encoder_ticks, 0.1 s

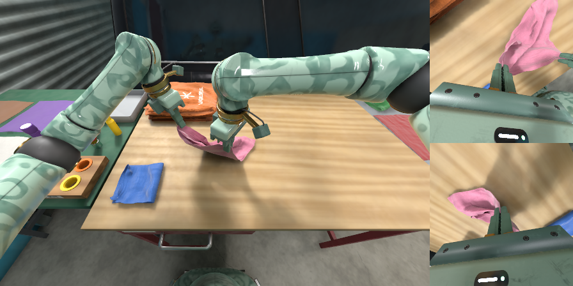R joints 114 20 -97 104 129 -101 60, 473 -39 918, 3 0 -100, -81 58 -3, 2. L joints 80 25 -47 92 128 -138 -118, 560 113 937, 2 -27 -96, -72 -67 17, 3. Torso joints 220. Base. Head 0 49. Camera 198 0 1250, 66 0 -75, 0 -100 0
3350,2274,942,3233,3510,894,2734,2,2958,2330,1515,3097,3499,483,710,3,220,0,0,2048,2048,2602

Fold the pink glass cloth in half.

3363,2287,951,3235,3531,879,2707,0,3003,2344,1462,3105,3518,501,825,5,220,0,0,2048,2048,2601
